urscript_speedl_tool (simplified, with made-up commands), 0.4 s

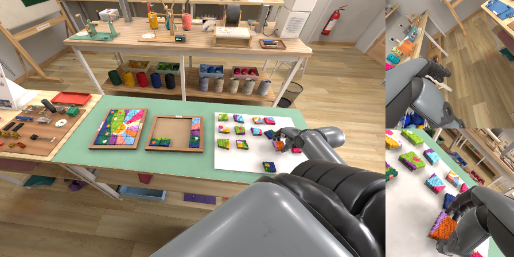R 419 588 389, 0 100 0, -7 0 100, 45, tips 16 15 124, 26 78 125, 6 76 124, -13 40 61. L -633 323 46, 0 100 -1, 99 1 15, 96, tips 17 13 122, 29 -106 123, 6 -107 125, -18 -107 121. Base. Head -31 50. Camera 632, 0 77 64, 100 0 0

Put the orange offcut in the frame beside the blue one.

right: speedl(in_tool([0.142, 0.064, -0.048, 0.00, 0.00, 0.00]), a=5)
right: rq_move(173)
right: set_thumb([0.000, 0.000, 0.000])
right: set_index([0.000, 0.000, 0.000])
right: set_middle([0.000, 0.000, 0.000])
right: set_ring([0.000, 0.001, -0.007])
left: speedl(in_tool([0.000, 0.000, 0.000, 0.00, 0.00, 0.00]), a=5)
left: rq_move(0)
left: set_thumb([0.000, 0.000, 0.000])
left: set_index([0.000, 0.000, 0.000])
left: set_middle([0.000, 0.000, 0.000])
left: set_ring([0.000, 0.000, 0.000])
set_base([0.000, 0.000, 0.000])
set_head([0.00, 0.00])
